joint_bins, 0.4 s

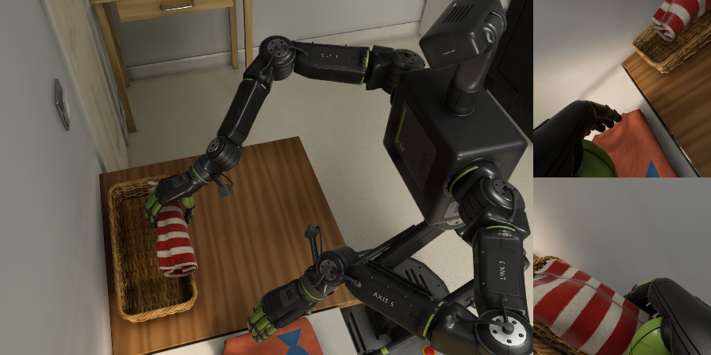R joints 97 22 -111 78 -135 43 -97, 681 -59 126, 29 13 -95, 95 7 30, 63, tips 16 3 124, 21 81 125, 4 81 125, -13 80 122, -28 80 109. L joints 108 63 -113 120 61 -62 66, 484 255 132, -1 0 -100, -100 0 1, 96, tips 15 12 123, 21 -106 124, 4 -106 125, -12 -107 122, -28 -103 103. Torso joints 396. Base. Camera 631 713 1156, -16 -63 -76, -97 24 0

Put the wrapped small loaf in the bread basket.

108 114 126 85 127 103 118 129 128 128 128 128 128 128 128 128 128 128 128 128 128 128 128 128 128 128 128 128 128 128 255 128 128 128 128 128 128 128 128 128 128 128 128 128 128 128 128 128 128 128
